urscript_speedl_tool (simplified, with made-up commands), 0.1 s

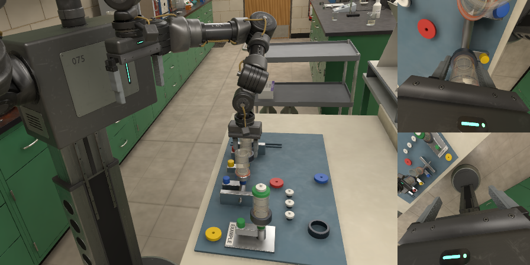R -154 244 702, 0 100 0, -62 0 -78, 110. L 116 628 1012, 1 100 1, -95 1 32, 58. Camera 738, -4 46 89, 100 9 0

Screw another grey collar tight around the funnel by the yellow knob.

right: speedl(in_tool([0.000, 0.000, 0.000, 0.00, 0.00, 0.00]), a=5)
right: rq_move(0)
left: speedl(in_tool([0.000, 0.000, 0.000, 0.00, 0.00, 0.00]), a=5)
left: rq_move(132)
